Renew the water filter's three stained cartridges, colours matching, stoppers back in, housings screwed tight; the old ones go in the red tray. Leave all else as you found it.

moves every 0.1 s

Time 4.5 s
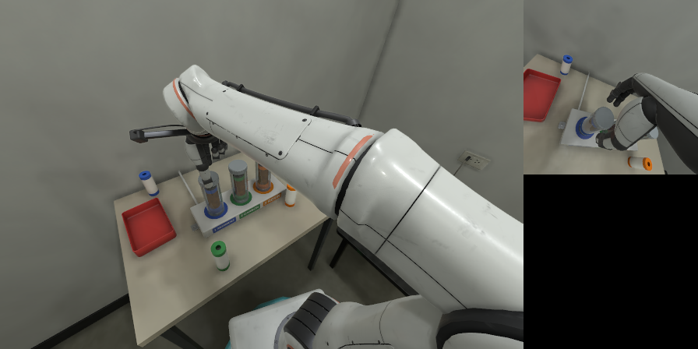C542 R456591361500600500470500595084t521514677i534619678m509619678r486557594l469555585e539530254

R501510500
R501507500
R501505500
R501503500
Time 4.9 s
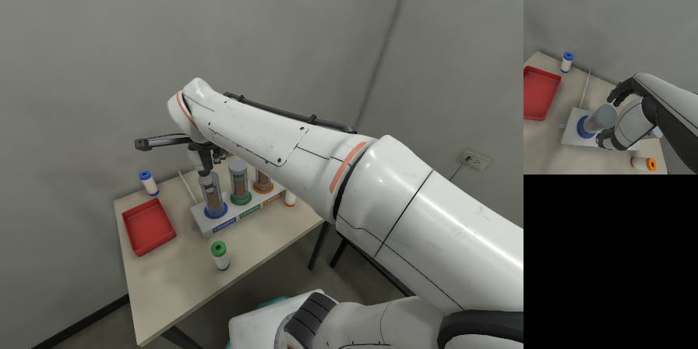C542 R456595361500600500470500595084t521514677i534619678m509619678r486557594l469555585e539530254

hold
hold
R500500500
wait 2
R500500500
R500501501
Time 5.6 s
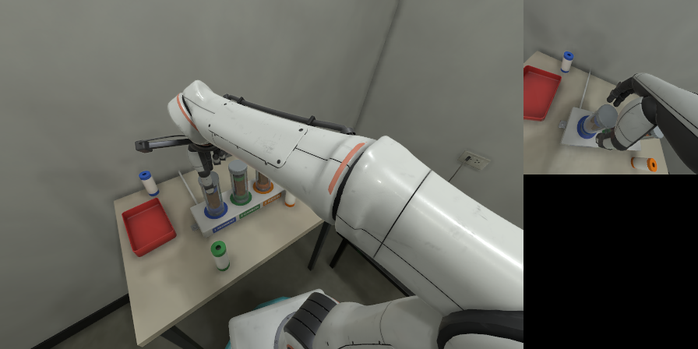C542 R455596361500600500470500595084t521514677i534619678m509619678r486557594l469555585e539530254

hold
R500500501
hold
hold
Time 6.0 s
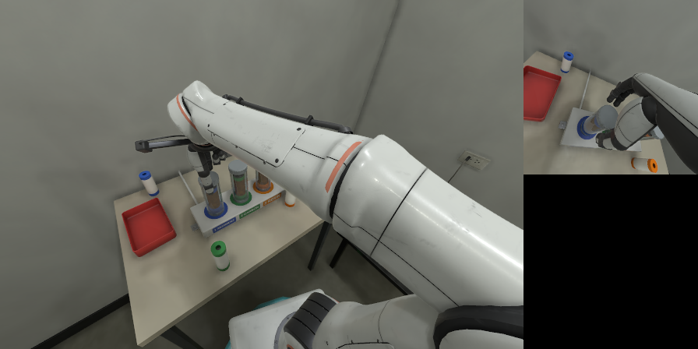C542 R455596362500600500470500595084t521514677i534619678m509619678r486557594l469555585e538530254

Rt500503500i500498500m500497500
Rt500505500i500495500m500495500
Rt500505500m500495500
Rt500504500i500495500m500495500
Rt500504500i500495500m500495500
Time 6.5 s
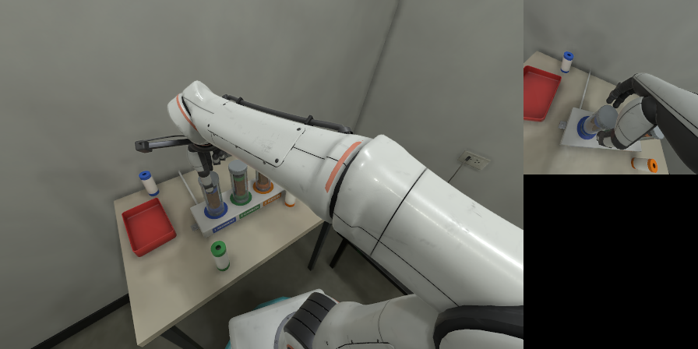C542 R455596362500600500470500595073t521519677i533614678m509613678r486557594l469555585e538530254

Rt500504500i500495500m500495500
Rt500504500i500495500m500495500
Rt500504500i500495500m500495500
Rt500504500i500495500m500499500
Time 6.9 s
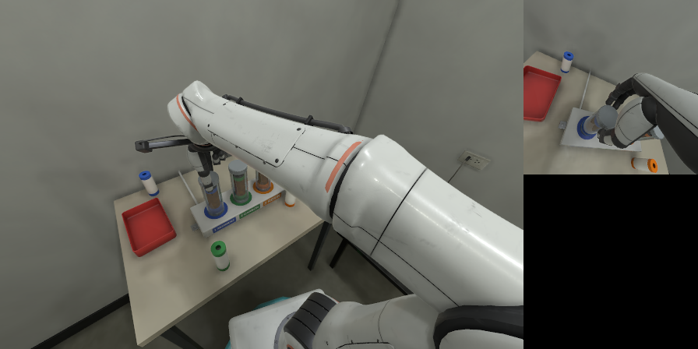C542 R455596362500600500470500595063t522523677i533608678m509608678r486557594l469555585e538530254

Rt500504500i500499500
Rt500504500
Rt500504500
Rt500504500
